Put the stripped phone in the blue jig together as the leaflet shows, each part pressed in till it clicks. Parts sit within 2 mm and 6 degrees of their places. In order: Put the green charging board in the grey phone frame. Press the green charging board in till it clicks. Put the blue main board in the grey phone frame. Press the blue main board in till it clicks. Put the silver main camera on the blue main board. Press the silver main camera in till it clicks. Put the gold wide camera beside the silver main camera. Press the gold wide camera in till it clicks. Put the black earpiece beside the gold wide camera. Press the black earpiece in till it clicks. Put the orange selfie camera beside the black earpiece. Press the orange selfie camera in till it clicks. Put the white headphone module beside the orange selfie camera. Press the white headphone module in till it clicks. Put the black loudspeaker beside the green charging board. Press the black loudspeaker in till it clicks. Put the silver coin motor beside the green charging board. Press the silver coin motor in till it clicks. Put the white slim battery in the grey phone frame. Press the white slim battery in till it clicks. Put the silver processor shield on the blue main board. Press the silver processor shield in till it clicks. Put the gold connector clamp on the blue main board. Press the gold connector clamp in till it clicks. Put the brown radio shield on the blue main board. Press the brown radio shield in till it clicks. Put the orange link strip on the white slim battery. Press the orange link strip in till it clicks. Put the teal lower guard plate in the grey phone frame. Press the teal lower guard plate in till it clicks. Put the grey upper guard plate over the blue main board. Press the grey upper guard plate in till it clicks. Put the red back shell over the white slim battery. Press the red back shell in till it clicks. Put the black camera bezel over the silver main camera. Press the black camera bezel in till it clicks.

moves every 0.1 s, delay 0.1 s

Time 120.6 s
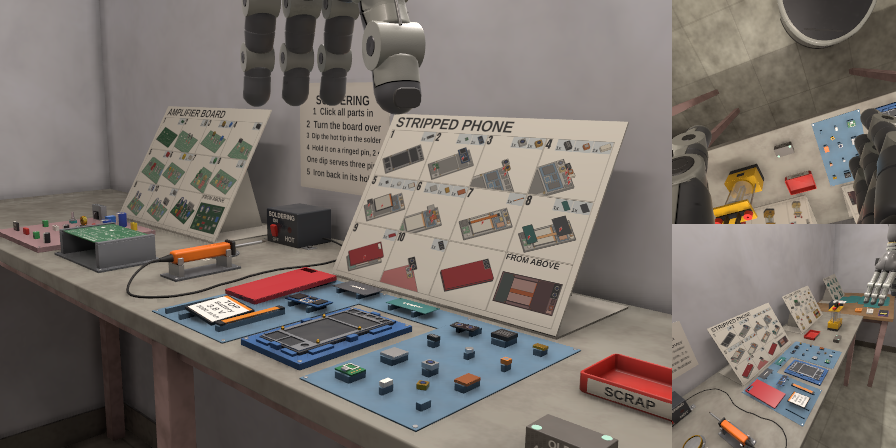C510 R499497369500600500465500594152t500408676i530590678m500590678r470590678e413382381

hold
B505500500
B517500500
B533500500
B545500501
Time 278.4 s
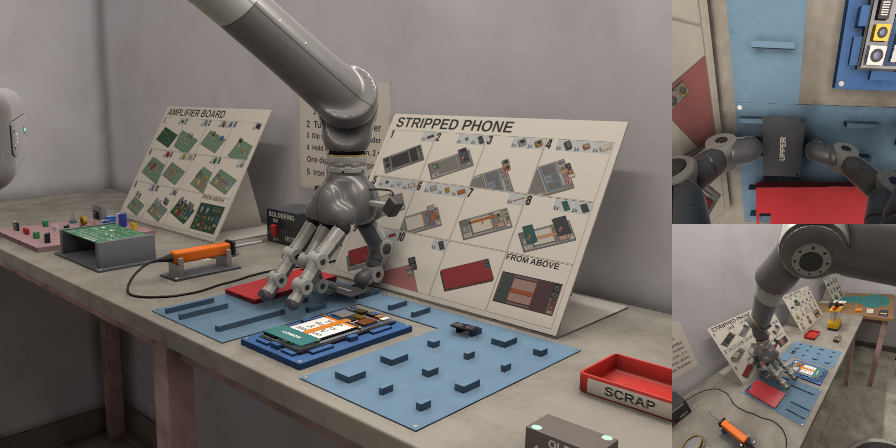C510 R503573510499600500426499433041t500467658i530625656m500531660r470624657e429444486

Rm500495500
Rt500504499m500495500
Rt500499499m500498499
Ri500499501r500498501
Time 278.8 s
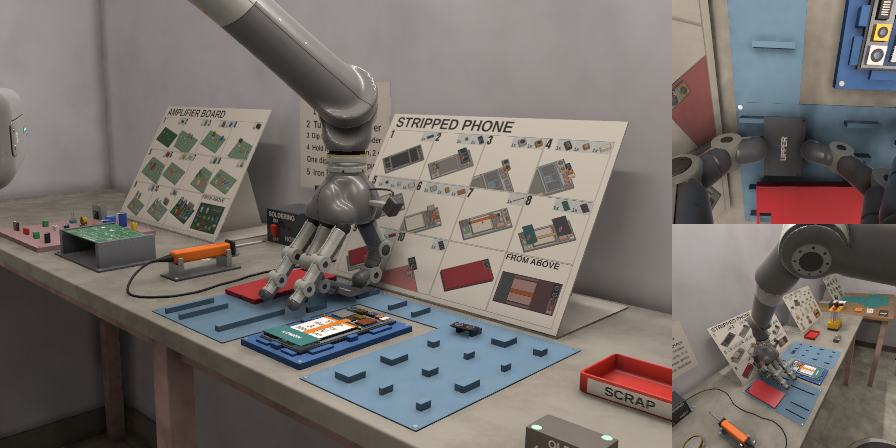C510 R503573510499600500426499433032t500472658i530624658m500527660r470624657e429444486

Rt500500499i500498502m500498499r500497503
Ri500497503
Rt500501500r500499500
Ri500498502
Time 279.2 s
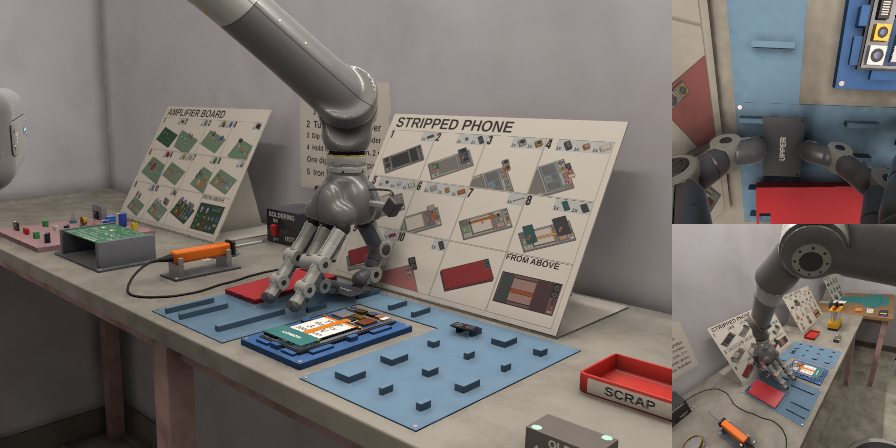C510 R503573510499600500426499433031t500471657i530621660m500525659r470619662e429444486

hold
hold
R500496500
R500491497r500506495
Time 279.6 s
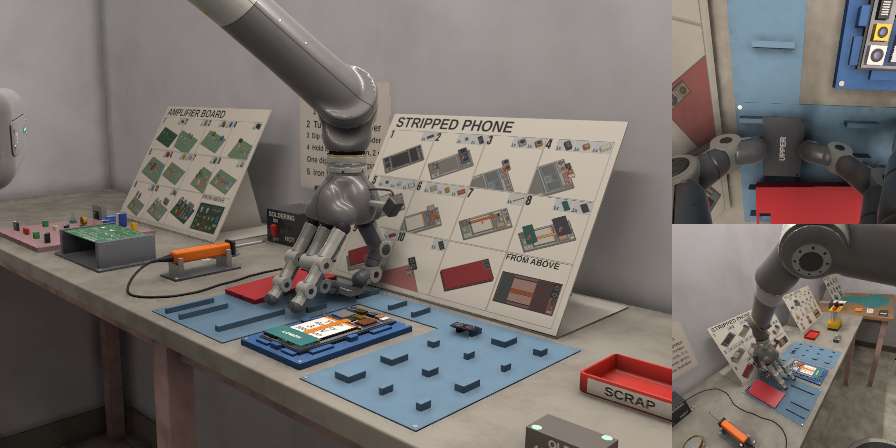C510 R503573510499600500426499433031t500471657i530619662m500525659r470614666e429444486

R501488486500499500500i500501499
R502488473
R503490458499500501500i500502498
R504493448498500502500r500505496
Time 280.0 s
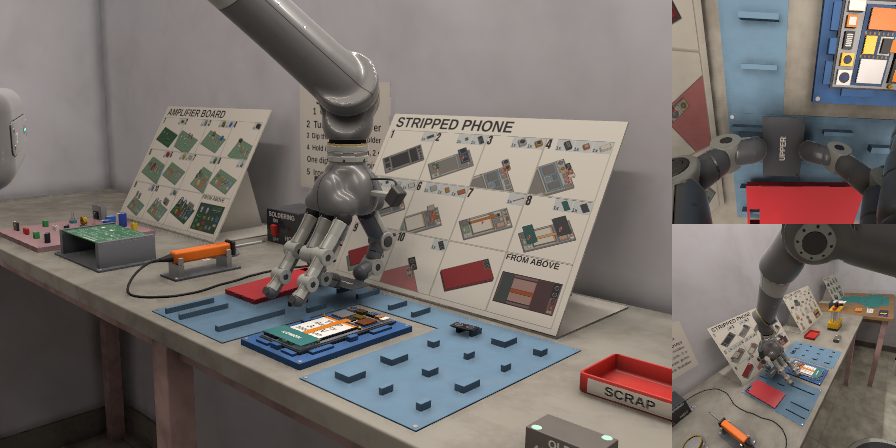C510 R503569504500600500426500433030t500471658i530618663m500525659r470616665e429438484

R504498444498500502500e513485490
R504501446498500502500e516489490
R503505455e516494492
R502508466499500501500e513499495
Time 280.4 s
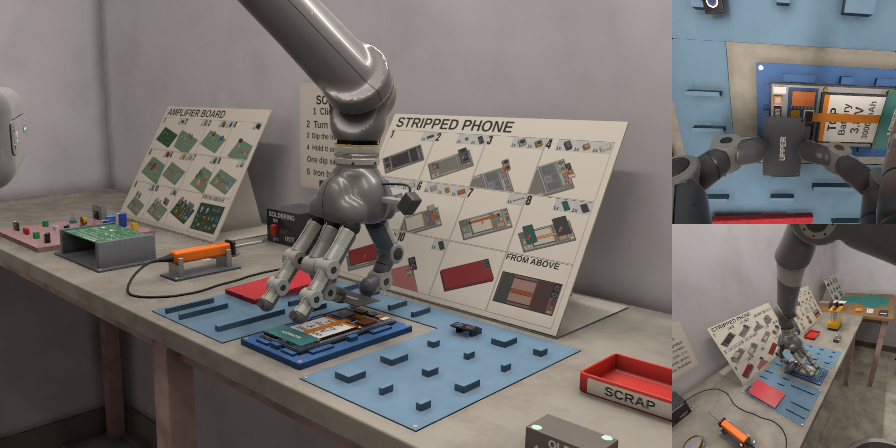C510 R505568477497600498426496432030t500471658i530617664m500525659r470620661e435431479

R500506482499500501500r500501499
R500502495
hold
Rt500501500
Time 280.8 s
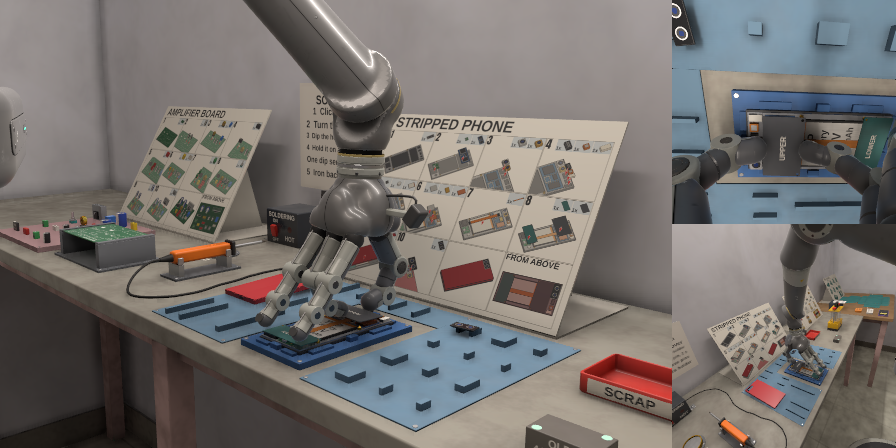C510 R505570471496600497427495432030t500471658i530617664m500525659r470619662e439430477

hold
R500501500500501500500
R500503499500502500500
hold
R500501500t500496500i500509492m500505501r500505496
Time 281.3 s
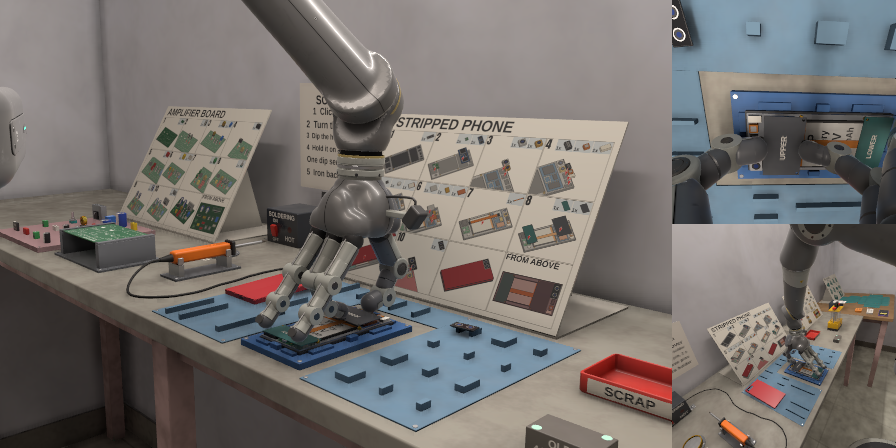C510 R505570471496600497425495434029t500472658i530617664m500525659r470618663e439431477

Rt500492501m500508501
Rt500493500r500505496
Rt500496500m500504500r500503497
Rr500502498
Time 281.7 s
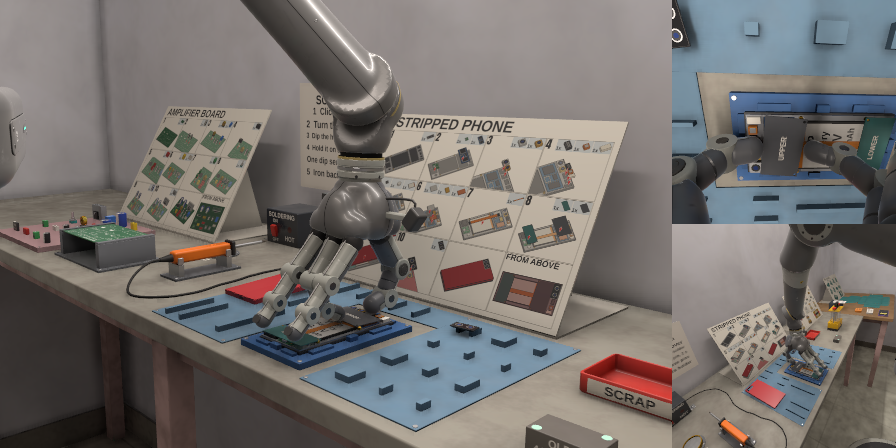C510 R505571471496600497425495434041t500467658i530622659m500531660r470623659e439431477

Rr500502498
R500499500r500504496
R500495500t500501500
R499491500
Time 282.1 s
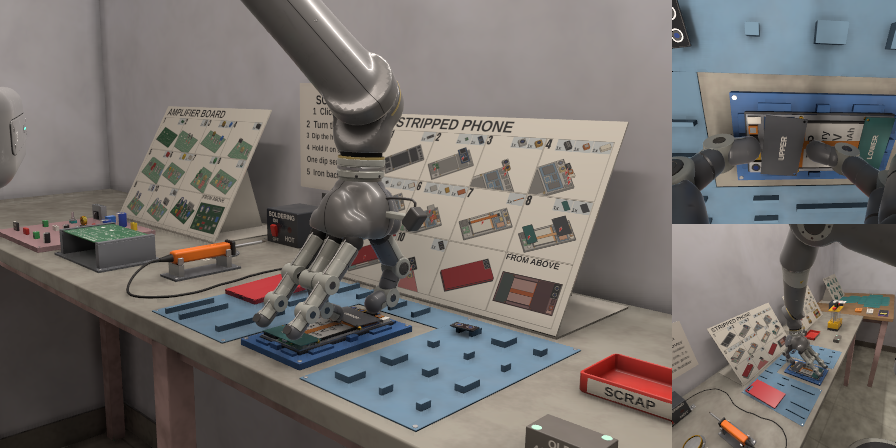C510 R505570471496600497425495434044t500465658i530623658m500532660r470622659e439431477

R499493499
R500498499
hold
hold
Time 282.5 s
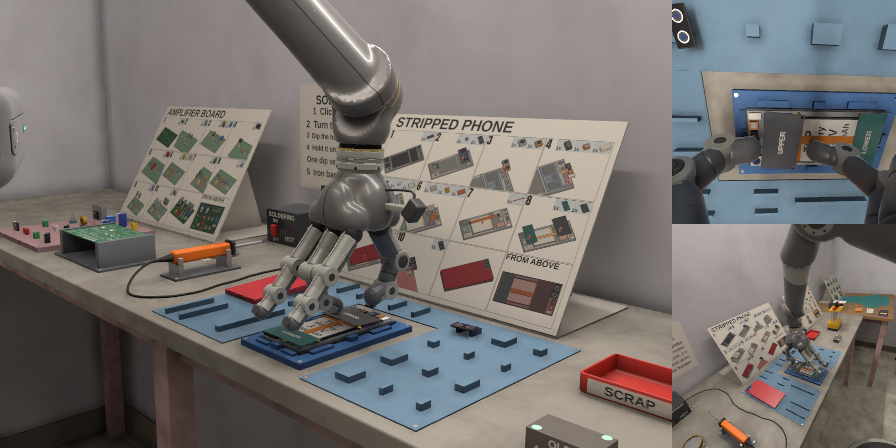C510 R505568471496600497425495434043t500466658i530623658m500532660r470622659e438429477

R500499500500492500500t500499500m500501500
R500499500501483500500
R500499500501476501500
R500499500501471501500
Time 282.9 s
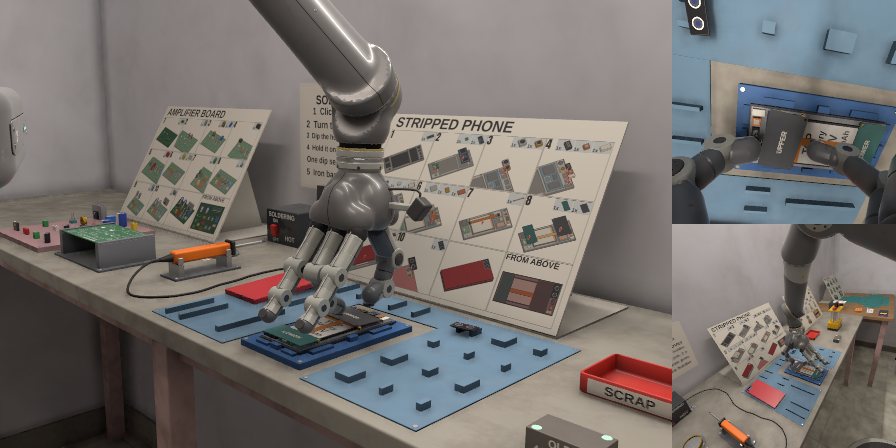C510 R505568471496600497434495425044t500465658i530623658m500532660r470622659e439428476

R500499501502466501500
R500499500502463501500
R500499500502460500500
R500499501502457500500
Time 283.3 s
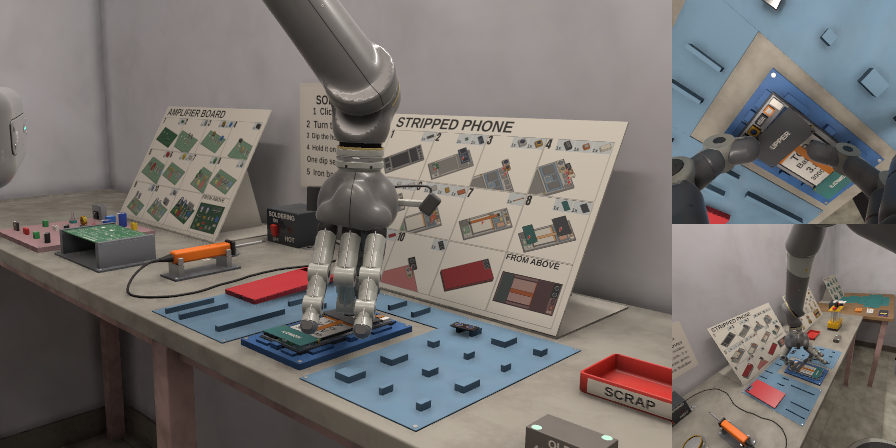C510 R505568471496600497480497402044t500465658i530623658m500533660r470622659e444423470

R500499501502454501500
R500499501501453501500
R500499501501452500500
R499500501502451500500
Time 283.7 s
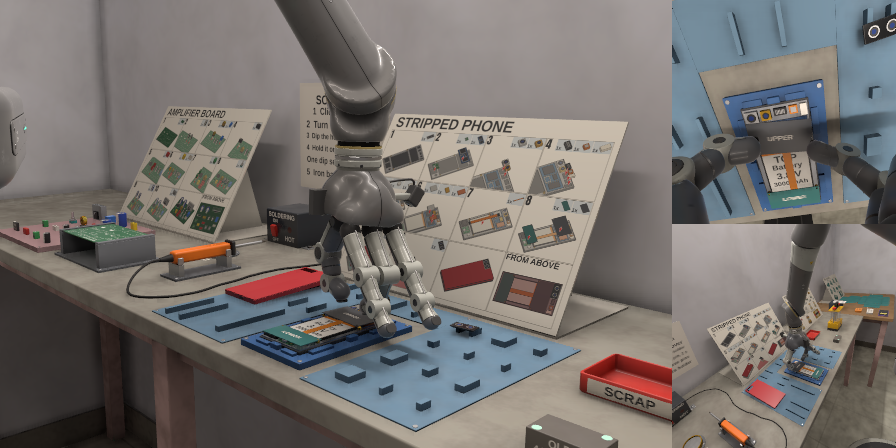C510 R505567471498600497557499418044t500465658i530623658m500533660r470622659e450418463

R500499501502452501500
R500499500501453500500
R500500501501454500500
R499500501501456500500
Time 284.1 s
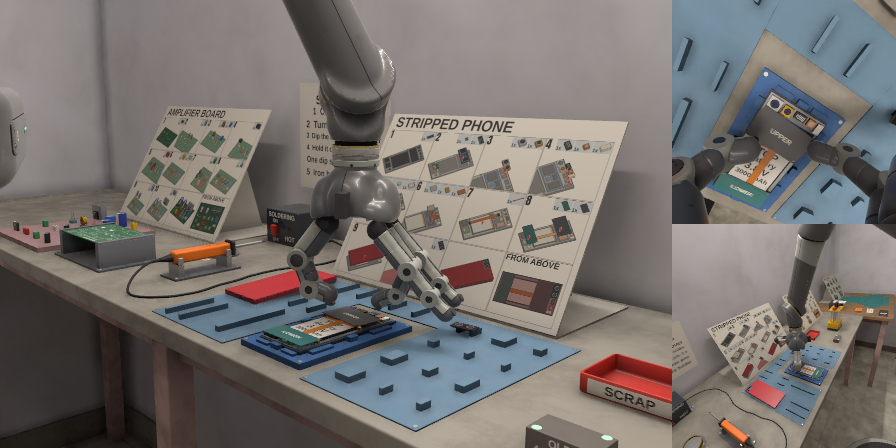C510 R505567472499600498595500470044t500465658i530623658m500533660r470622659e456414455

R500500500501459500500
R500500500501461500500
R500500501500465500500
R500500501500471500500
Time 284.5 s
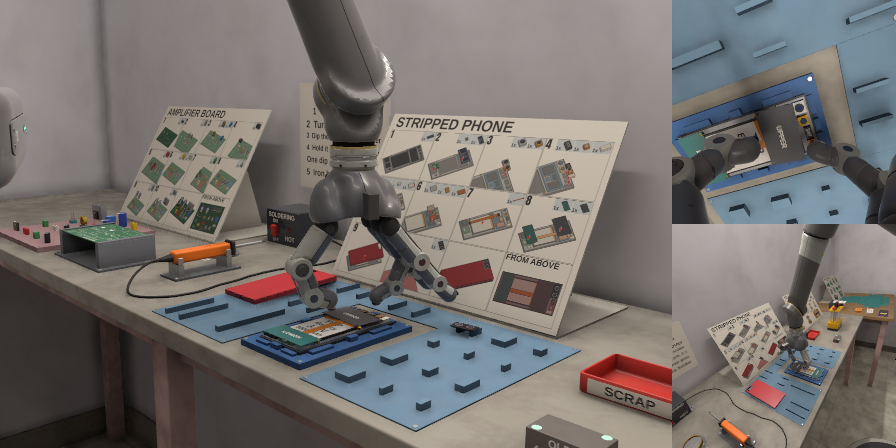C510 R505567472500600500591500541044t500465658i530623658m500533660r470622659e462412448

R500500501500483500500
R500500499500493500500
hold
hold
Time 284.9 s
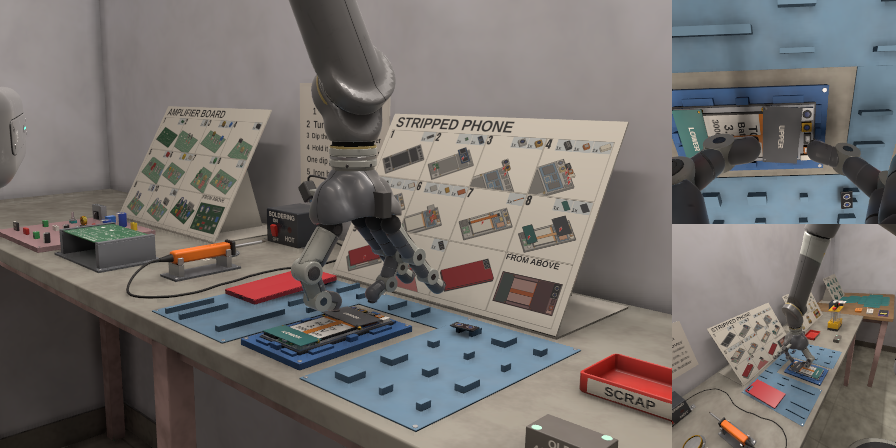C510 R505567472501600500579500561044t500465658i530623658m500533660r470622659e464412446

R500500500
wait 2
R502501498
R503503496t500501500m500499500
R502506497
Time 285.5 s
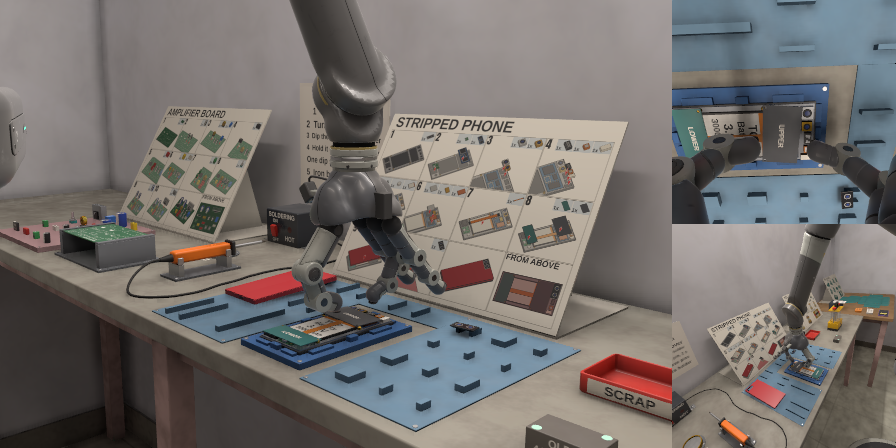C510 R505568472501600500579500561044t500465658i530623658m500533660r470622659e464412446

R501507499t500502500i500501499r500503497
R500507500t500501500i500502498m500499500r500504496
R500505500
Ri500503497
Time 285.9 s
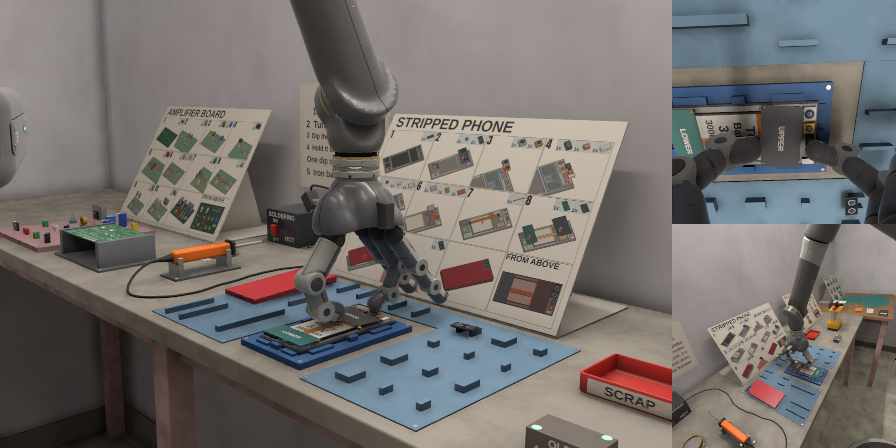C510 R506570471500600499579500561042t500466658i530623659m500532660r470622660e466414446

R500501500r500503497
Rt500505500i500502498m500496500
Rt500506500m500495500
hold
R500500500t500499500m500495500
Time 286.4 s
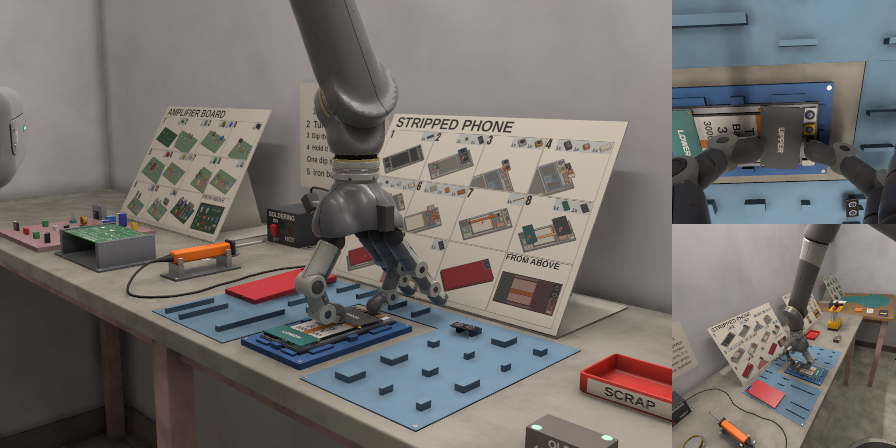C510 R505571471500600500579500561037t500469658i530622660m500529660r470621660e466415446

Rm500495500
Rm500495500
Rm500495500
Rt500501500m500499500
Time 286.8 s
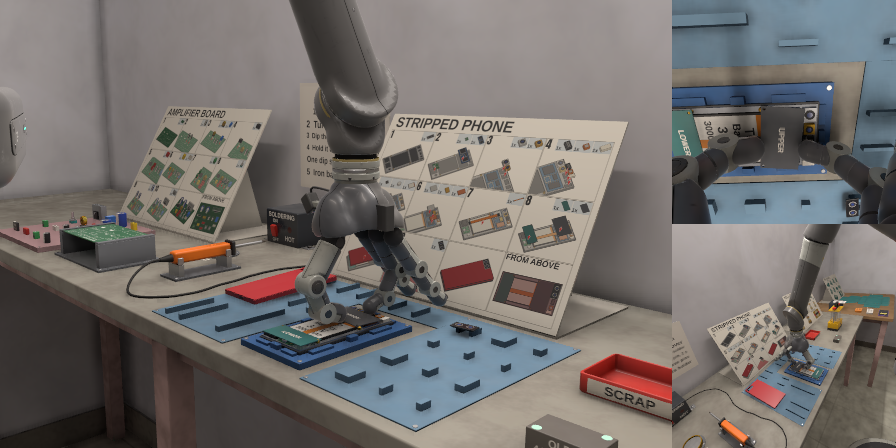C510 R506571471500600500579500561032t500468658i530622660m500523660r470621660e466415446

Rt500502500i500501499r500502499
Ri500499500m500500499r500500499
Ri500499501r500499500
Rr500496503
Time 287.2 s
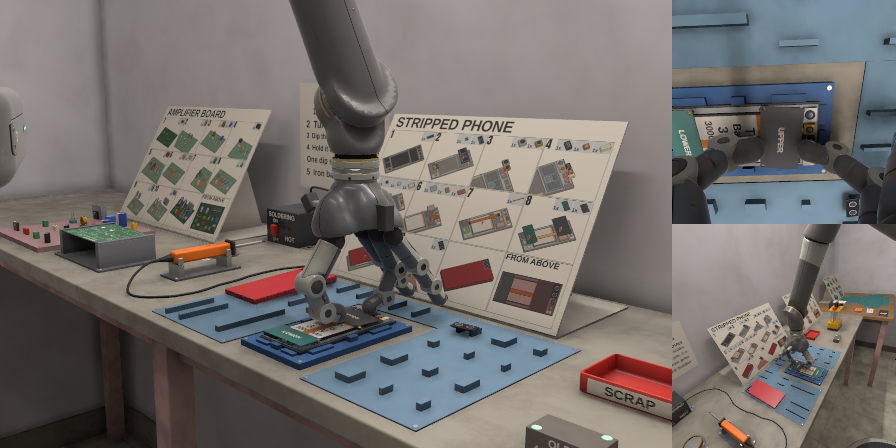C510 R505571471500600500579500561031t500469658i530619662m500523660r470621660e466415446

Ri500502498r500496503
Ri500501499r500498502
R500499500t500501500i500499501r500501499
R500498500t500499500m500501500r500503498
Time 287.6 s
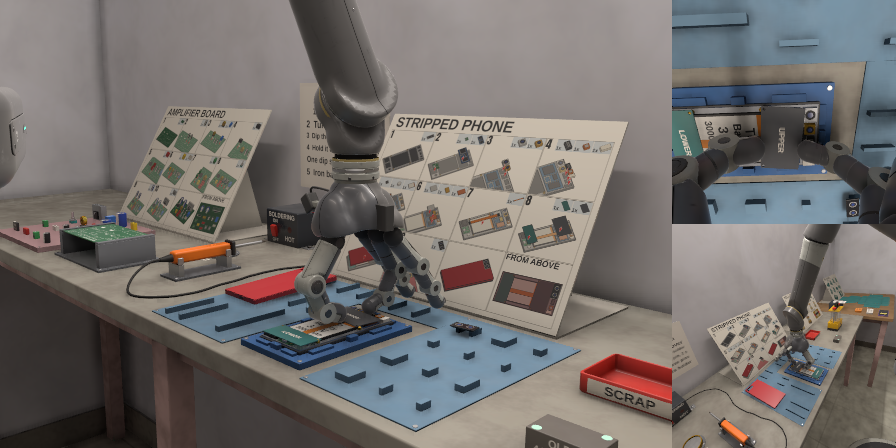C510 R505571471500600499579500561031t500469658i530619662m500523660r470617663e466415446

R500496500t500497500m500503500
R500494500t500496500m500504500
R500493500t500495500m500505500
R500492499i500503498m500507500r500502498
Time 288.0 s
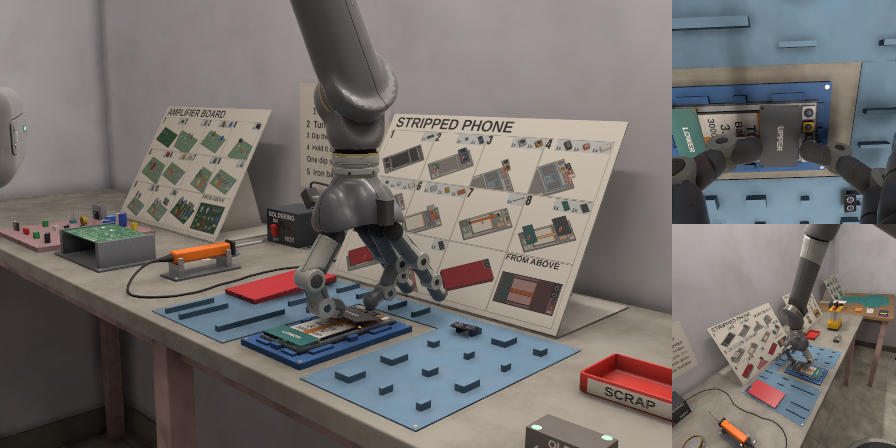C510 R505569472501600500579500561036t500467658i530618663m500526660r470620661e465413446

Rt500498500i500504496r500503497
Ri500505496r500503497
Ri500505496m500502500r500503498
hold
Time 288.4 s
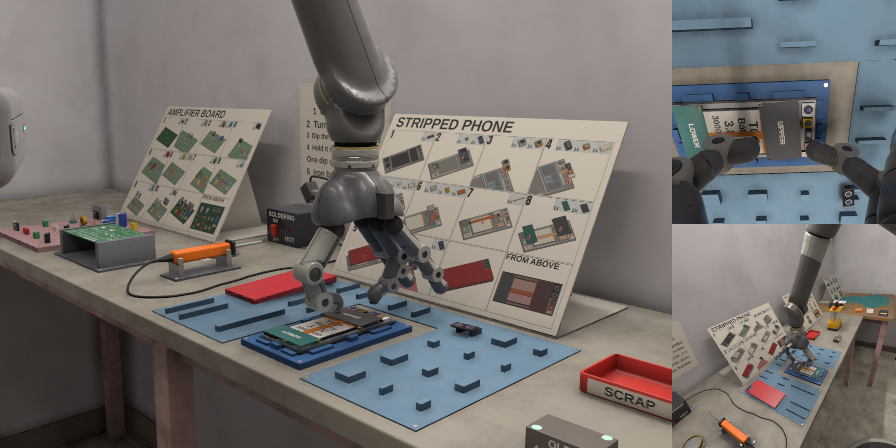C510 R505567471501600500579500561045t500464658i530620662m500532660r470623658e464412445

Rt500501500i500504496
R500499500500496500500
R500500501500491500500
R500500500500490500500
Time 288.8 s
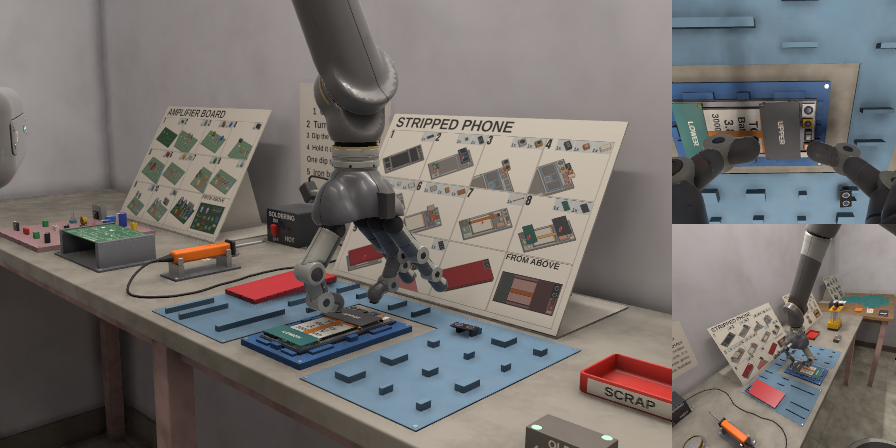C510 R505567471501600500576500564045t500465658i530624657m500533660r470625657e465412445

R500500500500491500500
hold
R500500500500499500500
hold
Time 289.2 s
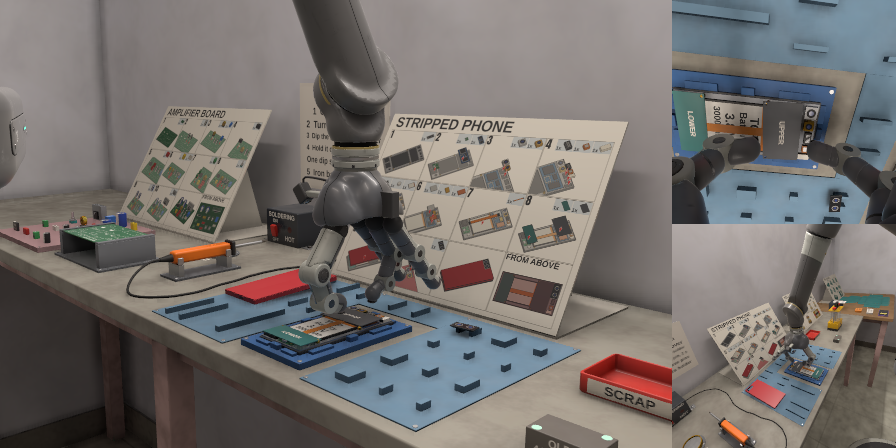C510 R505567471501600500569500572044t500465658i530625657m500533660r470625657e465412444

hold
R500505500t500501500m500499500
R500510500t500502500m500499500
R500509500
R500505500
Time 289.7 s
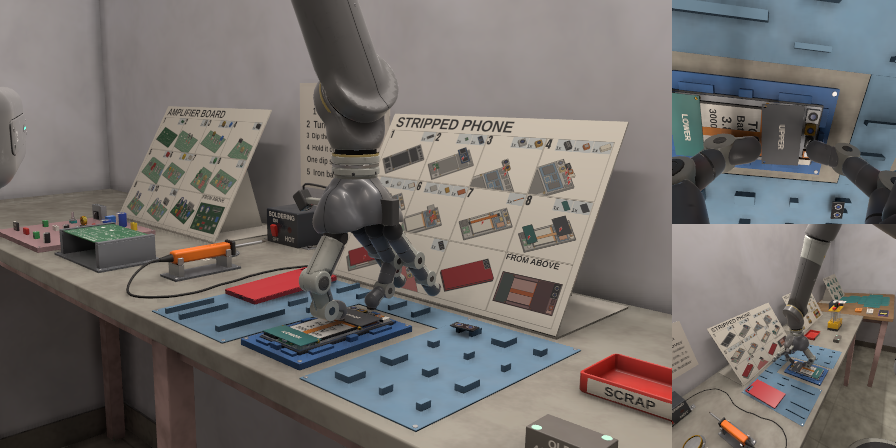C510 R506570471500600499569500572043t500466658i530625657m500532660r470625657e466414445

R500502500
R500501500
Rt500505500m500496500
hold
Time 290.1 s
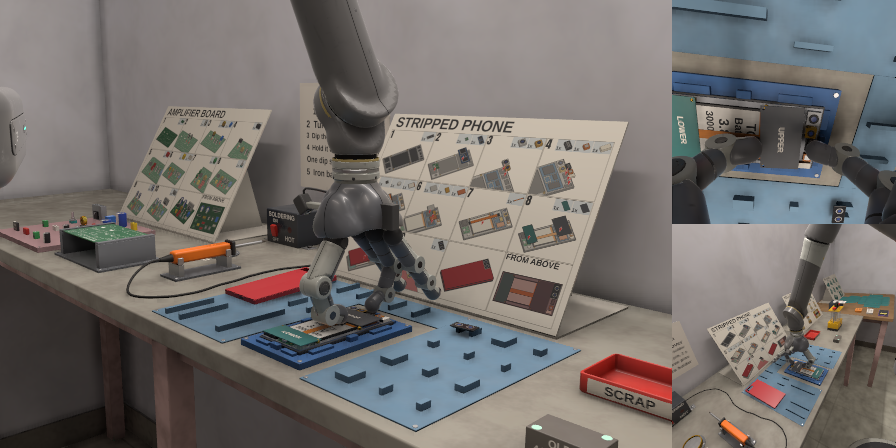C510 R506571472501600500569500572042t500467658i530625657m500532660r470625657e467415445

Rt500505500m500496500
Rt500499500m500496500
Rm500496500
Rm500496500
Rm500496500
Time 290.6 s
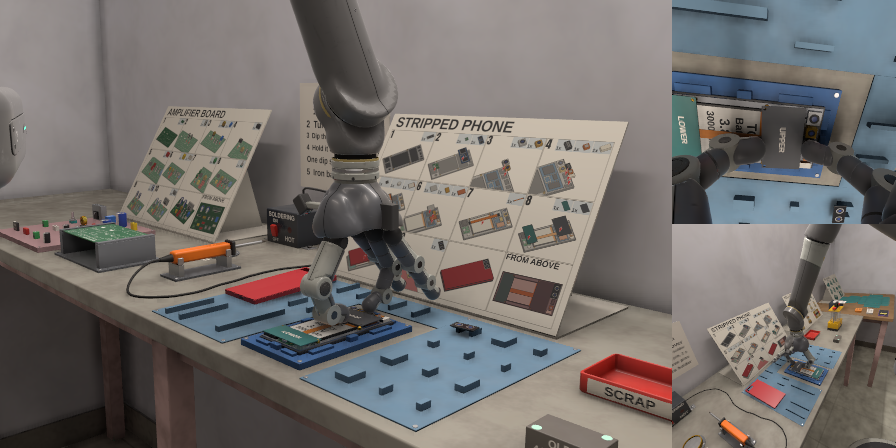C510 R505571472501600500569500572033t500469658i530625657m500526660r470625657e467415445

Rm500496500
Rm500499500
Rt500503500i500498502r500499501
Ri500495504r500497502
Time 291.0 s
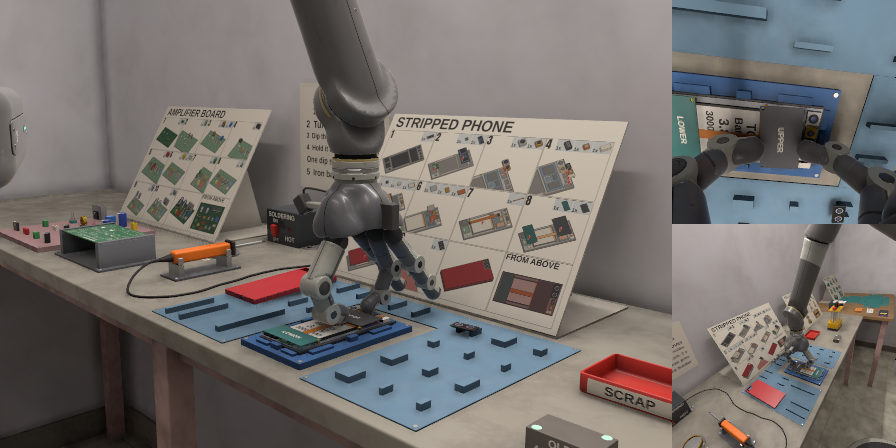C510 R506571472501600500569500572031t500468658i530625657m500523660r470625657e467415445

Ri500494505m500499500r500496503
Ri500494505m500498499r500497503
Ri500496504r500495504
Ri500497503r500495504
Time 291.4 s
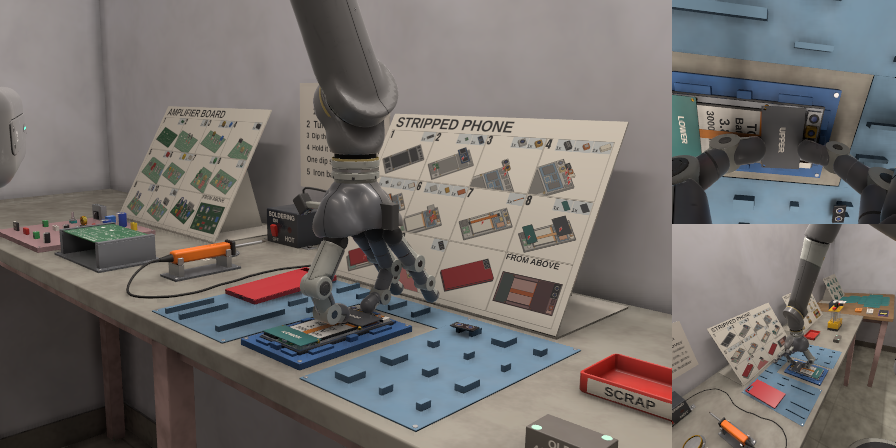C510 R505571472501600500569500572030t500470658i530618662m500523660r470621660e467415445

R500500500r500497503
R500496500i500502498m500498500r500498501
R500493500r500499500
R500495499500501500500
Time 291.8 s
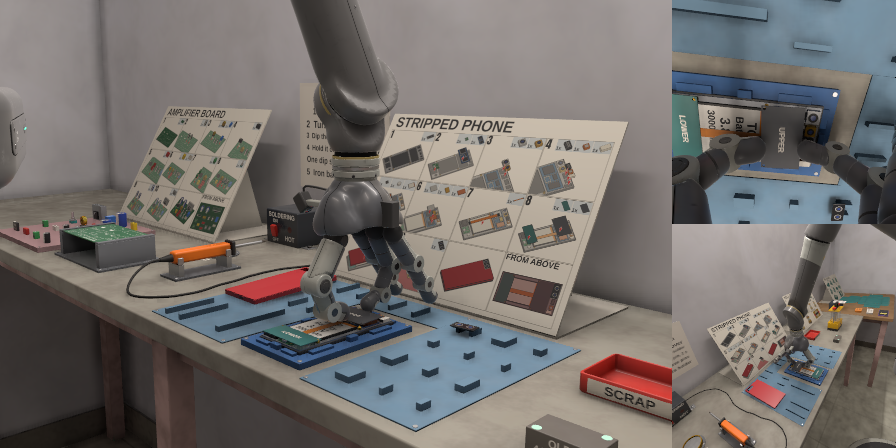C510 R506570472501600500569500572029t500470658i530617663m500523660r470616664e467414445

R500499498500503500500t500502499i500500499r500502499
R500502499500504500500i500501499m500500499r500503498
R500503500500504500500t500502500i500504497m500501500r500506496
Ri500506495m500503500r500507494
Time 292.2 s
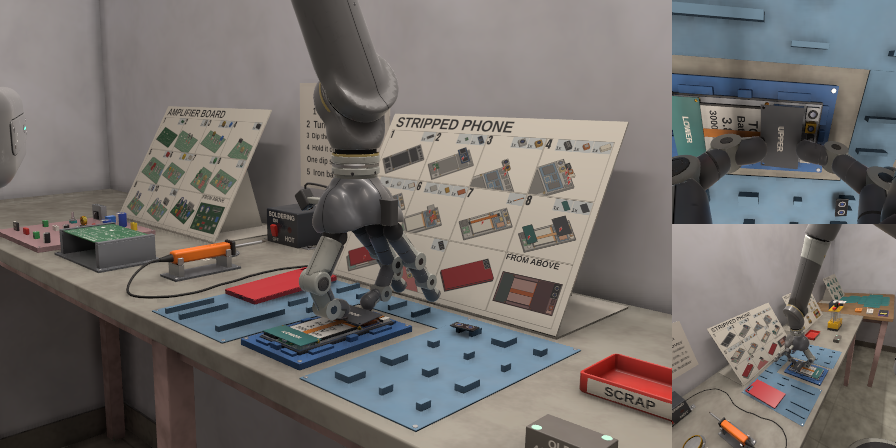C510 R505570471501600500573500569027t500472658i530619661m500522660r470618662e466413445

hold
Rm500503500
Rr500503497
Rm500501501
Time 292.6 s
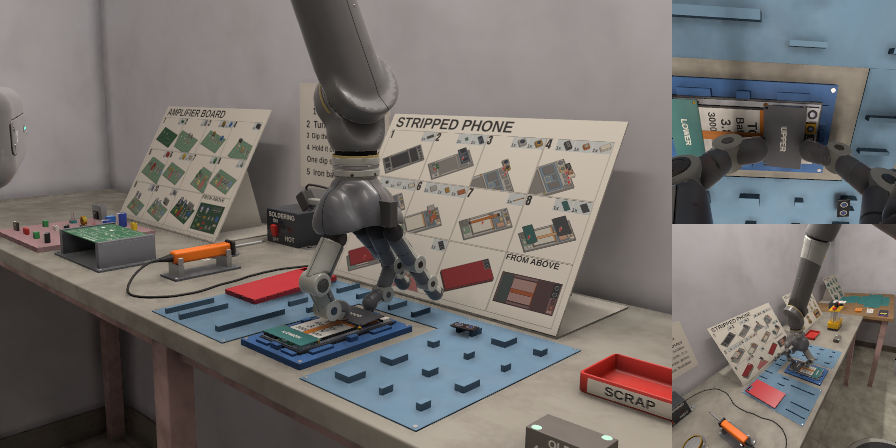C510 R506570471501600500573500568029t500472658i530624657m500525660r470622660e466414445

Rr500504496
R499500499
hold
R498501499r500503497
